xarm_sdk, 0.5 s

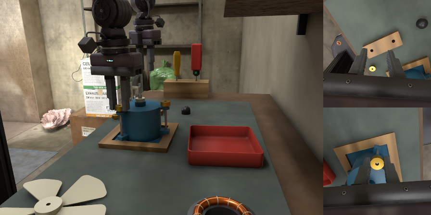R 426 -54 965, 0 0 -100, -99 17 0, 24. L 408 245 1014, 1 0 -100, 86 -51 1, 36. Base. Camera 656 -604 1131, -22 93 -29, 98 22 -3
right.set_servo_cartesian([426.0, -53.5, 965.3, -179.9, 0.1, -99.7])
right.set_gripper_position(182)
left.set_servo_cartesian([408.0, 245.2, 1014.3, 179.6, -0.1, 59.5])
left.set_gripper_position(282)
base.move(0.0, 0.0, 0.0)

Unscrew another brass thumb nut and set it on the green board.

right.set_servo_cartesian([426.0, -54.3, 965.8, -180.0, 0.0, -37.6])
right.set_gripper_position(3)
left.set_servo_cartesian([408.1, 245.3, 1014.6, 179.6, 0.0, 59.6])
base.move(0.1, 0.1, 0.0)
